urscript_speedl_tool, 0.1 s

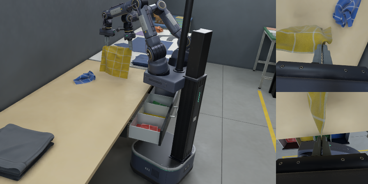R -9 553 1978, 20 98 -6, 30 0 95, 2. L -198 553 2035, 0 100 0, -95 0 30, 3. Base. Camera 1633, 3 42 91, 100 -8 0

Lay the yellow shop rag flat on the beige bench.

speedl(in_tool([-0.021, 0.004, 0.040, 0.11, -0.03, -0.04]), a=5) # right
rq_move(254) # right
speedl(in_tool([-0.009, -0.019, 0.040, 0.01, -0.01, -0.08]), a=5) # left
rq_move(244) # left
set_base([0.000, 0.000, 0.00])
